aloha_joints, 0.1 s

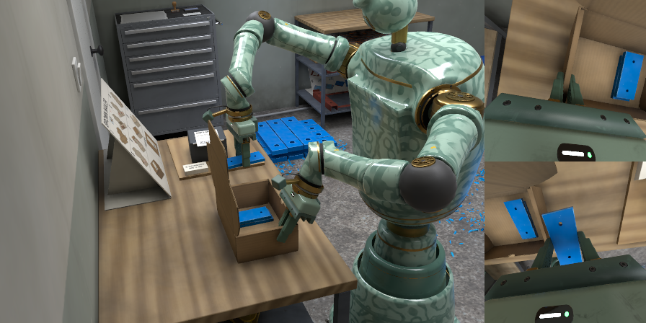R joints 126 20 -119 97 138 -82 85, 489 -83 129, 0 0 -100, 8 -100 0, 47. L joints 102 51 -107 130 78 -88 113, 473 195 55, 47 0 -88, 0 -100 0, 9. Torso joints 286. Base. Camera 758 1082 736, -20 -87 -46, -97 25 -6
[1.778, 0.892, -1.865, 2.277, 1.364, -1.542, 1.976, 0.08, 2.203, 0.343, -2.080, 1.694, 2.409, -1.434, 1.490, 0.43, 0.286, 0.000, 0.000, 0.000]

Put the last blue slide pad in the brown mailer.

[1.777, 0.893, -1.865, 2.276, 1.365, -1.538, 1.973, 0.00, 2.172, 0.188, -2.054, 1.550, 2.457, -1.448, 1.536, 0.34, 0.285, 0.000, 0.000, 0.000]
